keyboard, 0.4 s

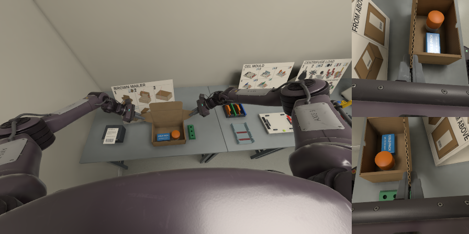R 101 660 434, -72 69 -6, -9 0 100, 2. L -217 662 406, 72 70 6, 8 0 -100, 2. Base. Camera 829, 0 85 53, 100 0 0

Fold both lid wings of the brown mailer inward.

R> a4 r1 s24 e22 L> d7 s22 q22
